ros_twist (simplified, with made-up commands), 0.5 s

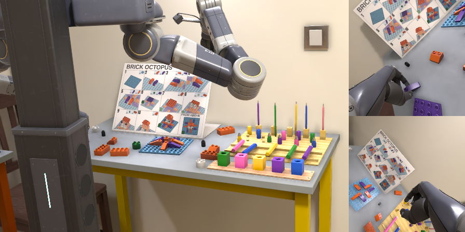R 398 -318 312, 0 0 -100, 99 17 0, 9, tips 15 30 124, 15 64 126, 6 43 74, -10 40 66, -22 40 59. L 453 229 22, 0 0 -100, -93 36 0, 2, tips 15 -36 124, 15 -61 125, 6 -43 68, -9 -40 60, -20 -39 54. Base. Camera -1179 -675 600, 92 29 -27, 28 -96 -7

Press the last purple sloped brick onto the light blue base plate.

right_twist: {linear: {x: 0.000, y: 0.000, z: 0.000}, angular: {x: 0.00, y: 0.00, z: 0.00}}
right_gripper: {position: 0.008}
right_thumb: {thumb_x: 0.000, thumb_y: 0.000, thumb_z: 0.000}
right_index: {index_x: 0.000, index_y: 0.000, index_z: 0.000}
right_middle: {middle_x: 0.000, middle_y: 0.000, middle_z: 0.000}
right_ring: {ring_x: 0.000, ring_y: 0.000, ring_z: 0.000}
right_little: {little_x: 0.000, little_y: 0.000, little_z: 0.000}
left_twist: {linear: {x: 0.001, y: -0.001, z: 0.033}, angular: {x: 0.00, y: 0.00, z: 0.00}}
left_gripper: {position: 0.000}
left_thumb: {thumb_x: 0.000, thumb_y: 0.000, thumb_z: 0.000}
left_index: {index_x: 0.000, index_y: 0.000, index_z: 0.000}
left_middle: {middle_x: 0.000, middle_y: 0.000, middle_z: -0.008}
left_ring: {ring_x: -0.002, ring_y: -0.002, ring_z: -0.004}
left_little: {little_x: -0.002, little_y: -0.004, little_z: -0.004}
cmd_vel: {linear: {x: 0.000, y: 0.000}, angular: {z: 0.000}}
